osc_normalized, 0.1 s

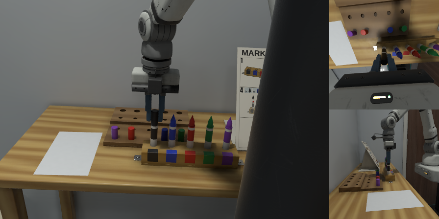R 493 201 126, 0 0 -100, -6 -100 0, 18. Base. Camera -177 219 463, 90 -6 -43, -4 -100 4

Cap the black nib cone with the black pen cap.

[-0.001, 0.000, -0.018, 0.000, 0.000, 0.000, 1.00, 0.000, 0.000, 0.000]
